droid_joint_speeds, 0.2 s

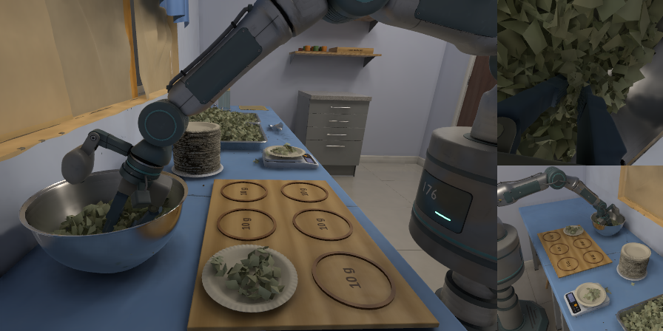R joints -4 72 60 2 20 86, 848 56 29, 46 4 -89, 88 8 46, 16. Torso joints 221. Base. Camera 617 531 342, -6 -94 -33, -100 5 3

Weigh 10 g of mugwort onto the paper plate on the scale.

[0.00, -0.24, 0.15, -0.01, 0.09, 0.01, 0.83, 0.000, 0.000, 0.000, 0.00]
